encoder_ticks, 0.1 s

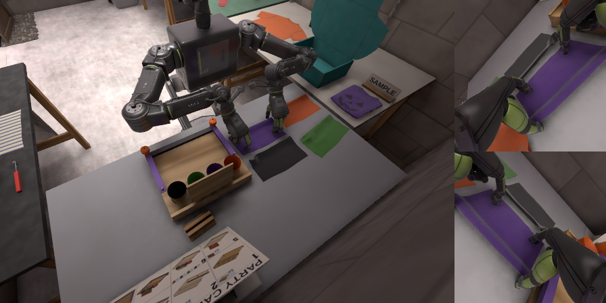R joints 87 40 -85 121 58 -80 70, 447 -80 21, -6 0 -100, 97 24 -5, 90, tips 15 -5 124, 23 98 127, 6 101 125, -10 40 66, -21 39 59. L joints 74 40 -70 122 54 -89 62, 451 97 22, -5 1 -100, -97 24 5, 73, tips 15 -4 125, 24 -90 126, 6 -94 126, -10 -41 66, -22 -39 60. Torso joints 238. Base. Camera 874 -416 725, -47 30 -83, 53 85 1
3040,2500,1076,3430,2710,1135,2843,90,15,-5,124,23,98,127,6,101,125,-10,40,66,-21,39,59,2892,2505,1250,3432,2664,1041,2748,73,15,-4,125,24,-90,126,6,-94,126,-10,-41,66,-22,-39,60,238,0,0,2048

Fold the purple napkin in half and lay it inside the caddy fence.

3043,2500,1079,3433,2715,1131,2844,70,15,7,125,24,93,126,6,89,125,-10,41,66,-21,39,59,2893,2507,1252,3439,2666,1039,2752,55,15,-13,125,24,-79,126,6,-82,126,-10,-41,66,-21,-39,59,238,0,0,2048
